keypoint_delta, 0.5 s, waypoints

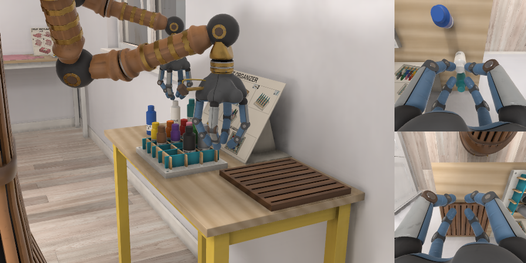R 61 353 1154, -1 100 0, 34 0 94, 37, tips 0 -28 179, 28 0 179, 0 28 179, -28 0 179. L -93 383 1916, 0 100 0, -94 0 33, 36, tips 0 28 179, 28 0 179, 0 -28 179, -28 0 179. Base. Camera 1351, 0 27 96, 100 0 0

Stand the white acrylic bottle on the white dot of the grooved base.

R500500500498500496501500505t500499500i500500500m500500500r500500500 L499532499505500498496500501t500500500i500500500m500500500r499500500 B500500500
